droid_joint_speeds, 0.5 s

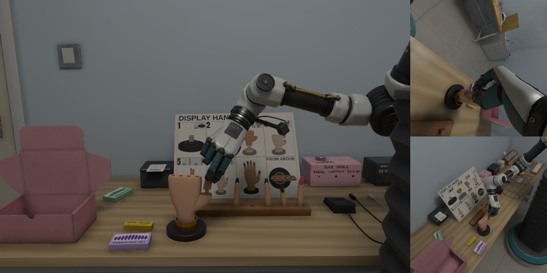R joints 1 31 107 60 -70 -85, 454 -291 155, 49 -10 -87, 14 99 -3, 9, tips 15 33 124, 24 53 125, 7 61 125, -10 40 63, -21 39 58. Torso joints 459. Base. Camera 362 423 387, 15 -97 -18, -99 -15 -2

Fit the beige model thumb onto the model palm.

[0.00, -0.01, -0.02, -0.01, 0.00, -0.02, 0.94, 0.000, 0.000, 0.000, 0.000, 0.000, 0.000, 0.000, 0.000, 0.000, 0.000, 0.000, 0.000, 0.000, 0.000, 0.000, 0.000, 0.000, 0.000, 0.000]
